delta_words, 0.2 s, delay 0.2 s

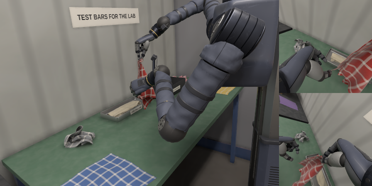R -8 161 1120, -21 98 -3, -97 -21 -14, 0, tips 15 41 126, 16 56 127, 6 45 63, -10 43 56, -22 42 51. L -35 319 1024, -6 66 75, 100 0 8, 17, tips 15 -25 125, 15 -69 125, 6 -44 75, -10 -40 66, -22 -39 60. Base. Camera 530, -3 31 95, 100 9 0

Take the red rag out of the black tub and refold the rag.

R right 0t501520493i503481493m500500500r500500500l500500500 L right 2 away 8 tipaway 1 ccw 2 close 1t500500499i500500500m500500500r500500500l501500499 B500500500
